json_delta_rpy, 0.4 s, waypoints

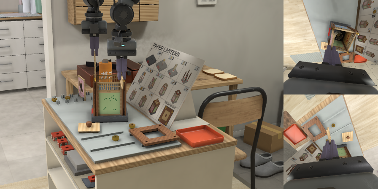R 338 -181 1003, 0 0 -100, -94 33 0, 4. L 329 64 1035, -2 -7 -100, 94 -33 0, 4. Base. Camera -182 -1397 1362, 42 85 -31, 90 -44 2

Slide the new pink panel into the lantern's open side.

{"right": {"position": {"x": 0.2, "y": -0.2, "z": 0.1}, "grip": 0.00}, "left": {"position": {"x": -1.5, "y": -4.7, "z": -7.7}, "rotation": {"roll": 3.6, "pitch": -1.2, "yaw": 0.0}, "grip": 0.00}, "base": {"forward": 0.0, "left": 0.1, "turn_left": 0.0}}
